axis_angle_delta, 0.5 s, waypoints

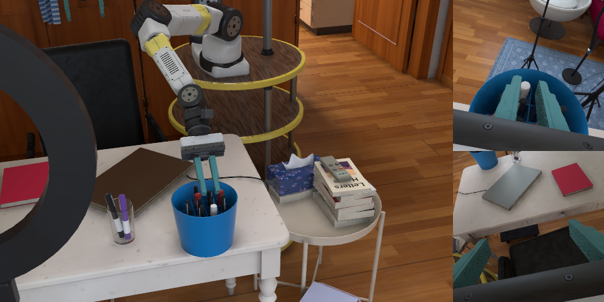R 566 10 1121, -3 79 -62, 100 1 -3, 110. L 287 951 908, 1 83 -55, 100 -1 0, 22. Camera 471 2060 1651, -18 -85 -49, -98 22 -3

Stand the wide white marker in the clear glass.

right position: 0.0 0.0 0.0; rotation: 0.72 -0.70 0.03 0.1
left position: -0.1 2.8 -2.7; rotation: 0.56 -0.32 0.76 0.7
